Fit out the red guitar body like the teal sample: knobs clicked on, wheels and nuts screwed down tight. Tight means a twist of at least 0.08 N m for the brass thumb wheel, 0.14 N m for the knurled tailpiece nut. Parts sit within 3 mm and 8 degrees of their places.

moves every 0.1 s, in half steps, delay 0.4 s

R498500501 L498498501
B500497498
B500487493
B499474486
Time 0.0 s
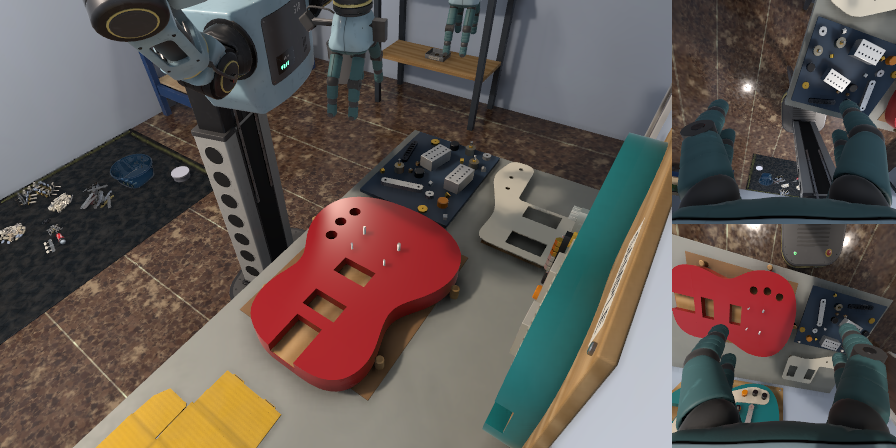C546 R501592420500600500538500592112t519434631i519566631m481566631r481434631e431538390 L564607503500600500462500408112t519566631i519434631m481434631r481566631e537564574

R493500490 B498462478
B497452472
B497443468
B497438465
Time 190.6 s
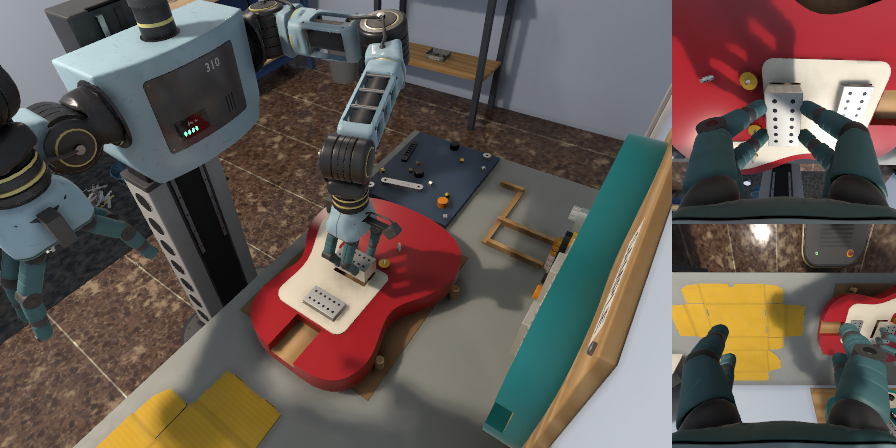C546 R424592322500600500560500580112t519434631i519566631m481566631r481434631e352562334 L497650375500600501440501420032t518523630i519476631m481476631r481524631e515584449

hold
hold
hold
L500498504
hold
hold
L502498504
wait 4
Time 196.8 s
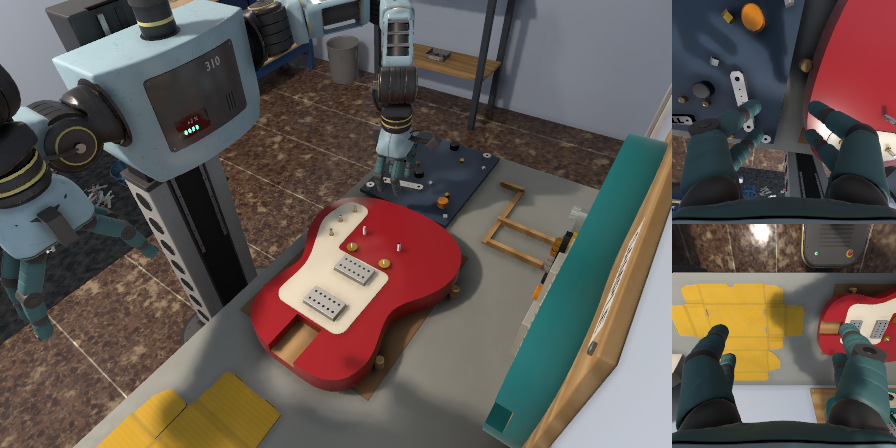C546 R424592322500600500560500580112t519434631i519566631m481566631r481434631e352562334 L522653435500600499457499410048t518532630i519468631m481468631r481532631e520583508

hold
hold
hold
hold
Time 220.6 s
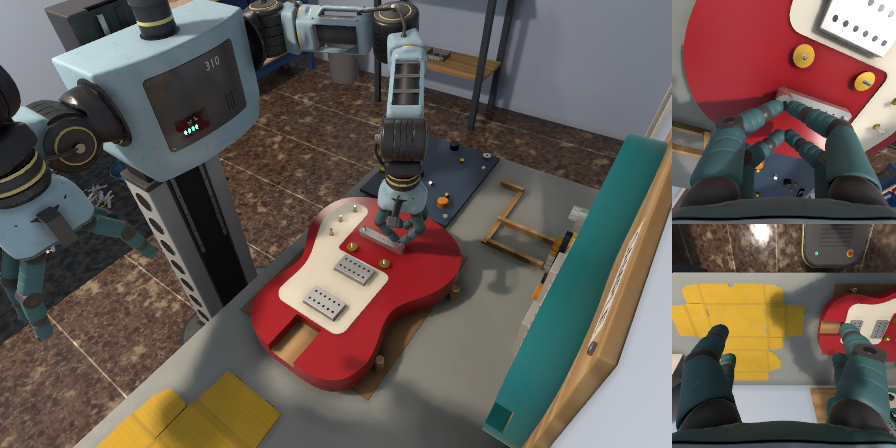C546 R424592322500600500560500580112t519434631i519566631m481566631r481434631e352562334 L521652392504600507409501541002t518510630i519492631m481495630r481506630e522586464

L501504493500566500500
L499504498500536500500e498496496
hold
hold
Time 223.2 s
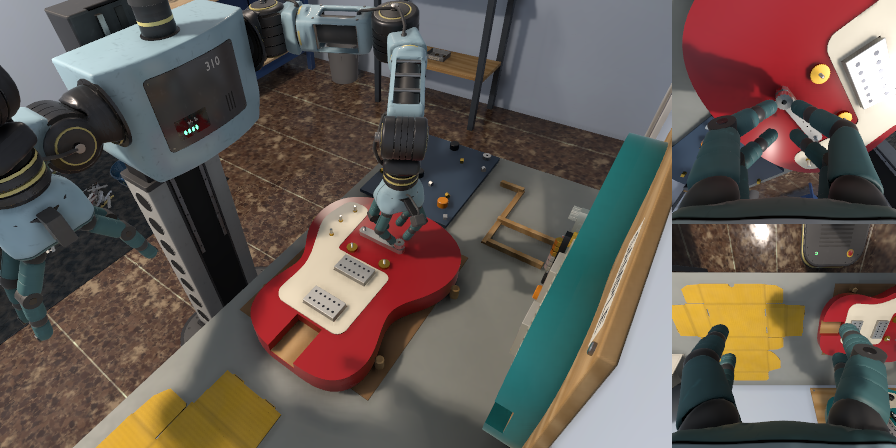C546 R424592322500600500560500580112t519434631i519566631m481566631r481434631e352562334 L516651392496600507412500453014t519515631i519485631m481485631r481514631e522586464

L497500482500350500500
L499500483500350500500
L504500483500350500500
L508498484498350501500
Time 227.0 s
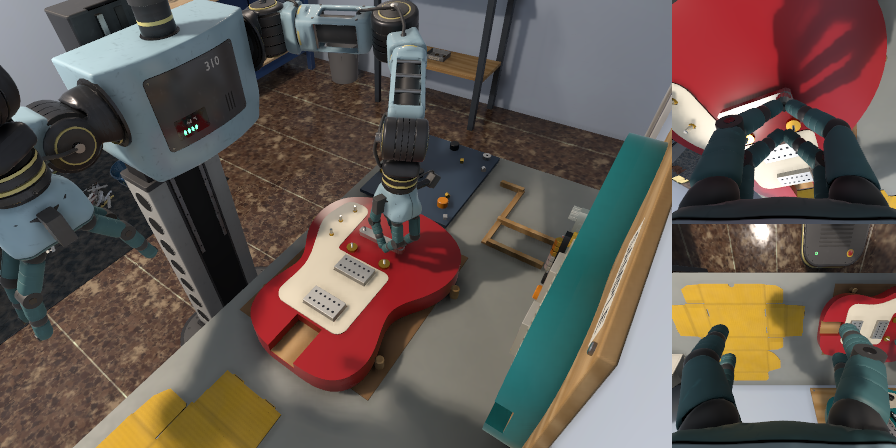C546 R424592322500600500560500580112t519434631i519566631m481566631r481434631e352562334 L515652386493600496544500410002t519509631i519491631m481495630r481505630e522586464

L511508521501652502500e498500496
L515508520501652502500e500500500
L517508515501652502500e499500498
L520508511503652501500e498498496
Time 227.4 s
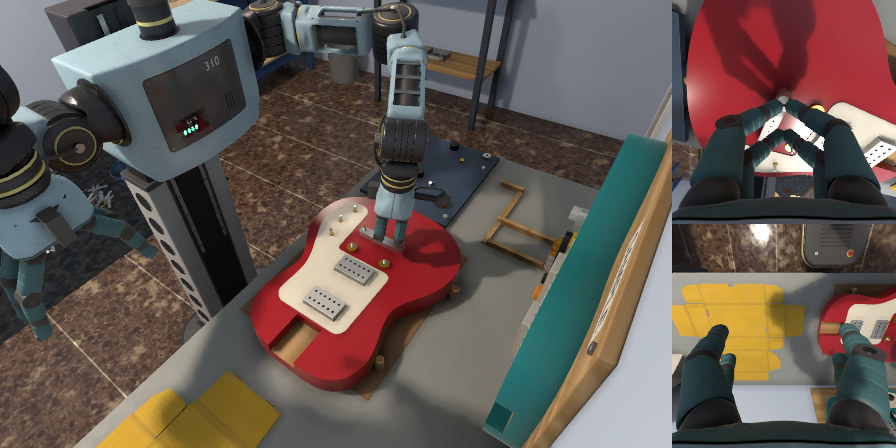C546 R423592322500600500560500580112t519434631i519566631m481566631r481434631e352562334 L515652390493600503456500410002t519509631i519491631m481495630r481505630e522586464

L520508507502652499500
L520508502502652499500
L521508498502652499500
L518508492502652499500
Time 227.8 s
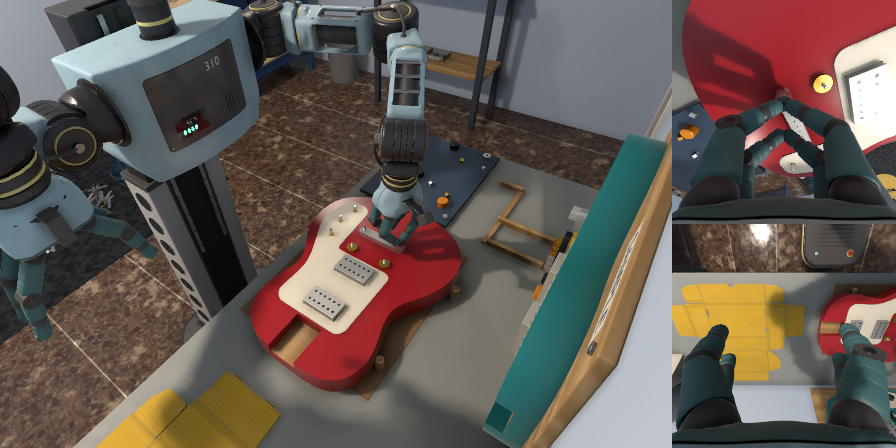C546 R424592322500600500560500580112t519434631i519566631m481566631r481434631e352562334 L517652392498600507404500472002t519509631i519491631m481495630r481505630e522586464

L517508489502652499500
L514508486502648499500
L510508487502628499500
L506508489502602499500
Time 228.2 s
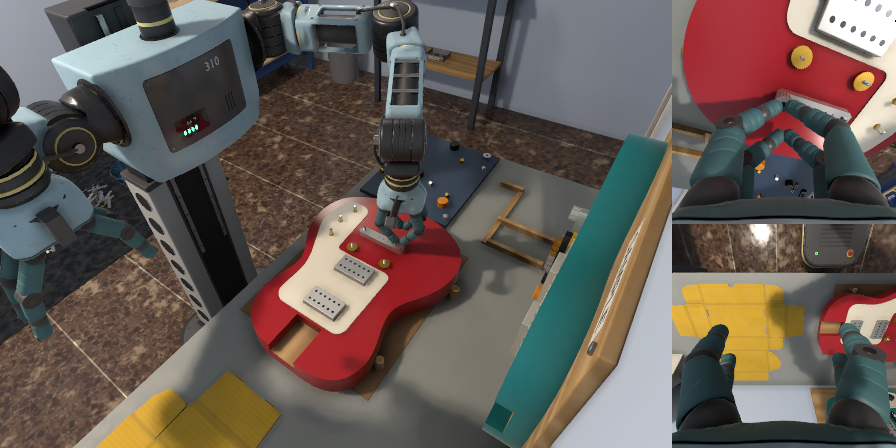C546 R423592322500600500560500580112t519434631i519566631m481566631r481434631e352562334 L521652392505600506414501551002t519509631i519491631m481495630r481505630e522585464

L502508495501566497500
hold
L501508502
hold
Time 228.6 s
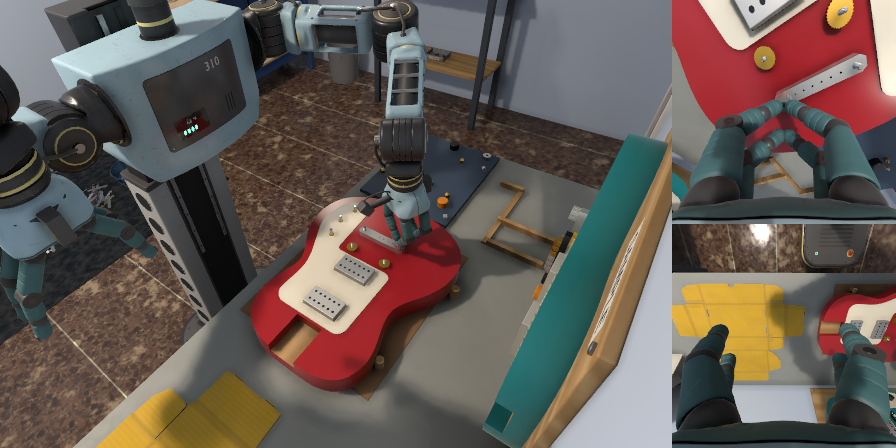C546 R423592322500600500560500580112t519434631i519566631m481566631r481434631e352562334 L523652390508600502467501594002t519509631i519491631m481495630r481505630e522586464

hold
hold
L502506504t500488495i500518491m500515492r500485492
L502502504t500495497i500509495m500505496r500495496
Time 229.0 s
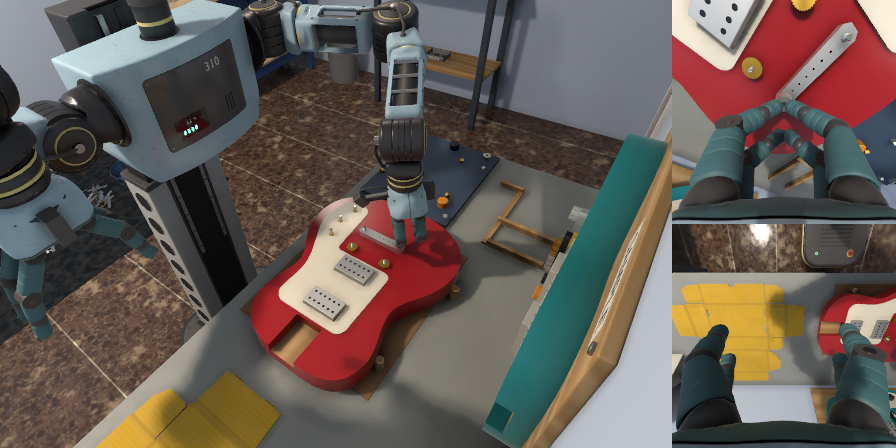C546 R423592322500600500560500580112t519434631i519566631m481566631r481434631e352562334 L523652388509600500495501600002t519509631i519491631m481495630r481505630e522586464

L502500504t500503500i500498499m500494500r500506500
L502496504500496500500t500506500i500494500m500491501r500509501
L500496506500478500500t500507500
L498496510500452500500t500507501
L495498515500414500500t500502500
L492498518500384500500e498494496
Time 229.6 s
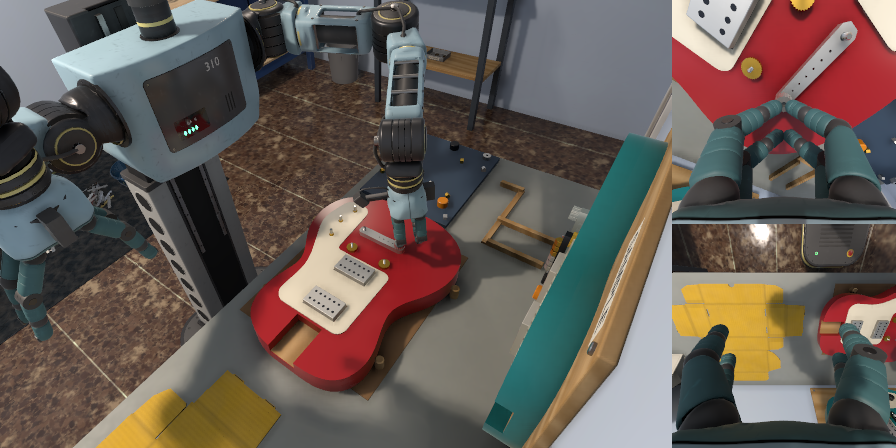C546 R424592322500600500560500580112t519434631i519566631m481566631r481434631e352562334 L523652388509600500495501600003t519509630i519490630m481492630r481508630e522586464

L489500520500364500500m500499500r500501500
L484500520500356500500
L483500516500352500500
L479498513500350500500
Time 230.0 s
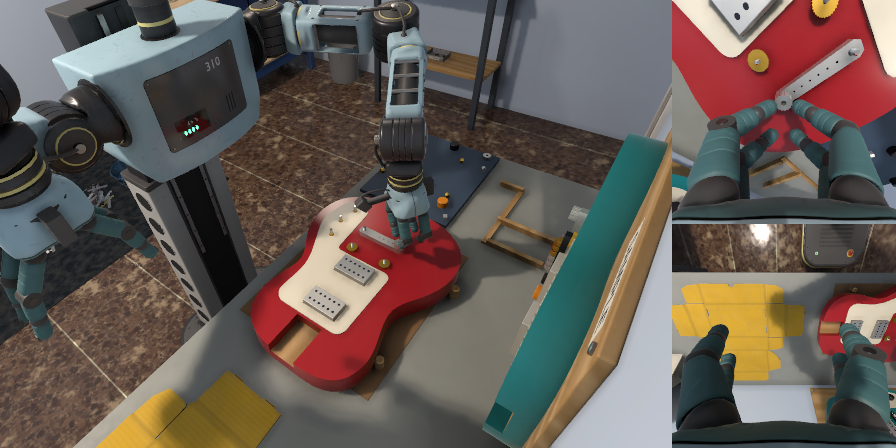C546 R424592322500600500560500580112t519434631i519566631m481566631r481434631e352562334 L523652390508600502466500594015t519516631i519485631m481486631r481514631e522586464

L479498507500350500500
L477498503500350500500
L478500498501350502500
L479500496500350500500e499502498
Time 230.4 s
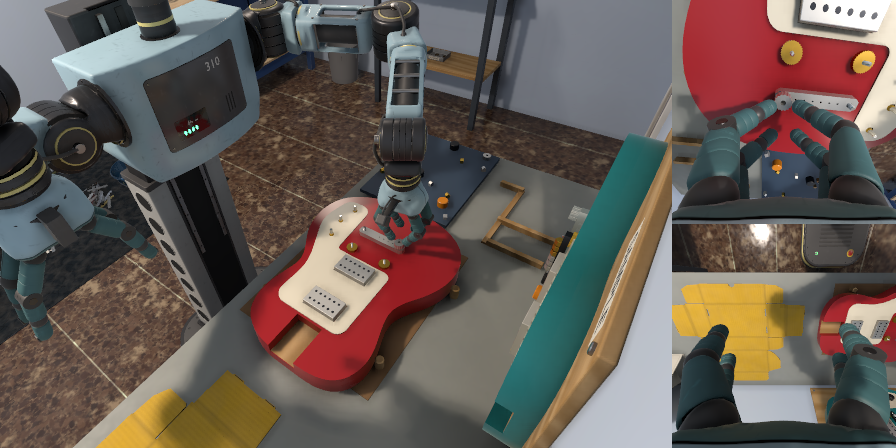C546 R424592322500600500560500580112t519434631i519566631m481566631r481434631e352562334 L520652392503600508406500533015t519516631i519485631m481485631r481515631e522585464

L481500491500350500500e499498498
L484500487500350500500e499496498
L487500484498350501500
L492500482498350501500
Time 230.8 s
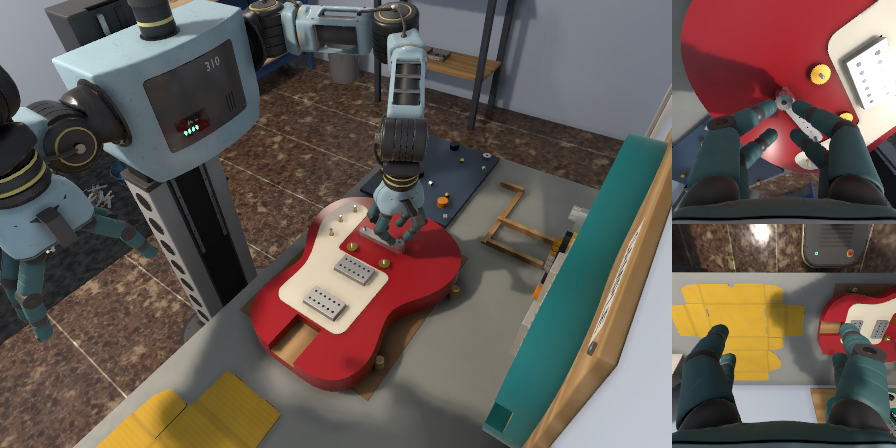C546 R424592322500600500560500580112t519434631i519566631m481566631r481434631e352562334 L517652392497600508407500463015t519516631i519485631m481485631r481515631e522586464

L497498482498350501500
L501498482500350500500
L506498482501350502500
L508498484501350502500
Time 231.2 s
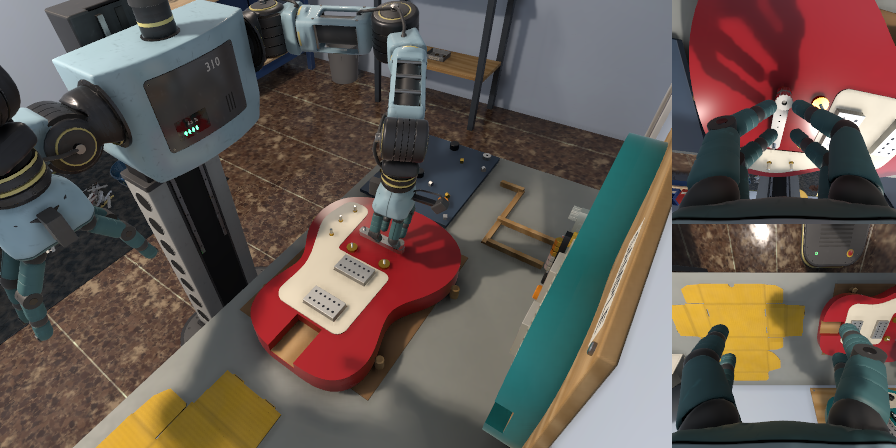C546 R424592322500600500560500580112t519434631i519566631m481566631r481434631e352562334 L514652389492600502474500403015t519516631i519485631m481485631r481515631e522586464

L514500486498350501500e500492500
L515500489500352500500e498486496
L518500492500352500500
L520498496500350500500
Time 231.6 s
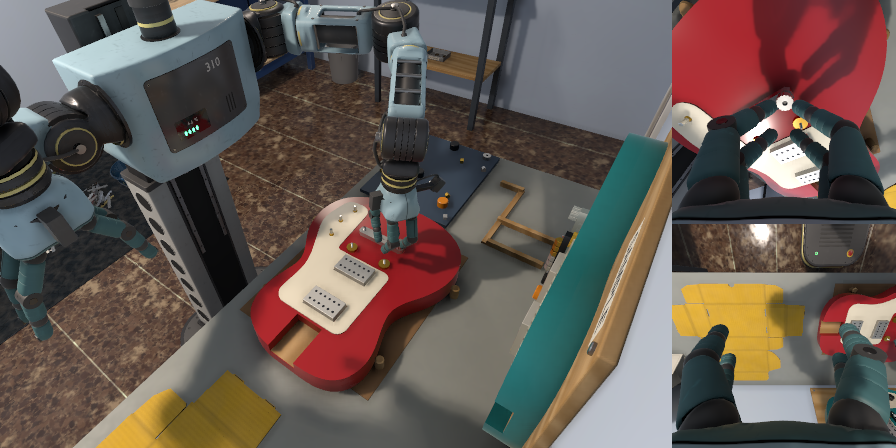C546 R424592322500600500560500580112t519434631i519566631m481566631r481434631e352562334 L515652386493600495553500415015t519516631i519485631m481485631r481515631e522585464

L522498500500350500500
L521498504500354500500
L518498508498374501500
L513500510498398501500
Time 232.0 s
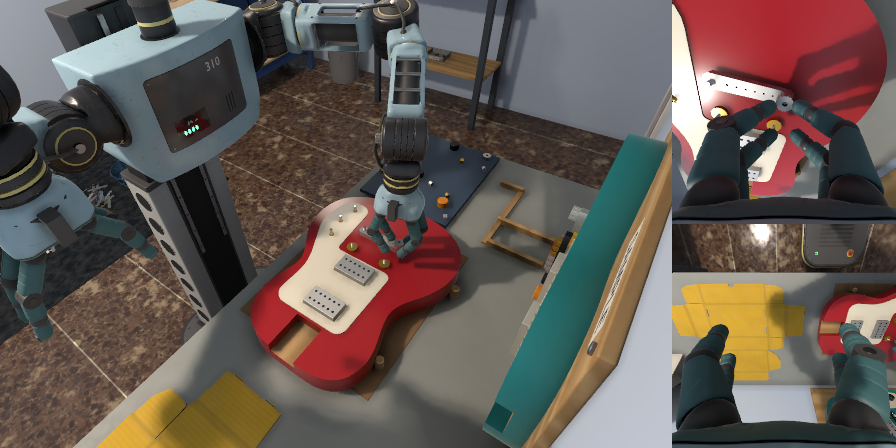C546 R424592322500600500560500580112t519434631i519566631m481566631r481434631e352562334 L517652384497600492596500471015t519516631i519485631m481485631r481515631e521584464

L508500508500436500500
L502500506500466500500
hold
hold
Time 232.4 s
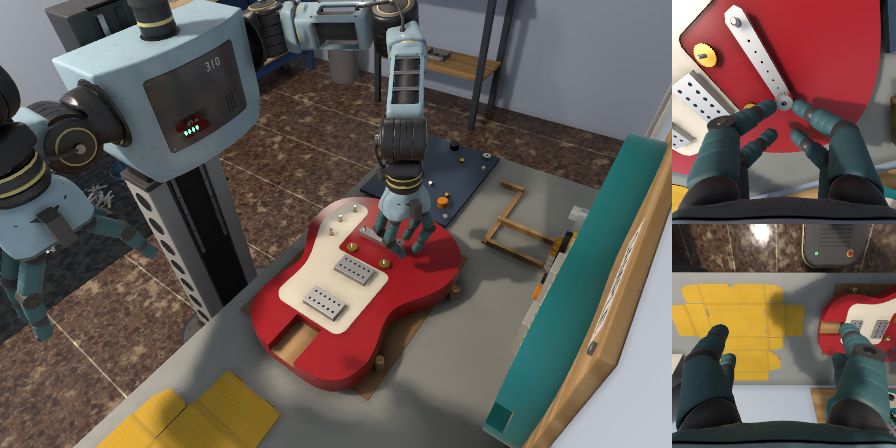C546 R424592322500600500560500580112t519434631i519566631m481566631r481434631e352562334 L521652384504600492589500545015t519516631i519485631m481485631r481515631e521582464

hold
hold
L501502502t500496500i500505500m500505500r500495500
L501504502
